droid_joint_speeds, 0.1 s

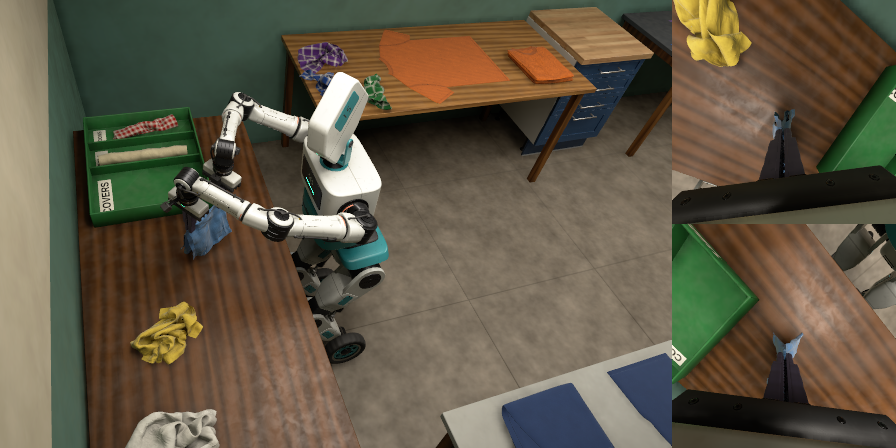R joints 113 19 -90 88 105 -98 32, 468 -57 194, 12 -4 -99, -62 78 -10, 2. L joints 108 4 -91 43 107 -98 -100, 583 34 197, 2 -12 -99, 62 -78 11, 3. Torso joints 260. Base. Camera 686 1254 1606, -31 -59 -74, -93 34 12

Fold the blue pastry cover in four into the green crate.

[0.06, 0.01, 0.05, -0.14, -0.16, -0.10, -0.75, 1.00, 0.08, 0.27, 0.09, 0.35, 0.01, 0.14, 0.64, 0.97, 0.000, 0.000, 0.000, 0.00]
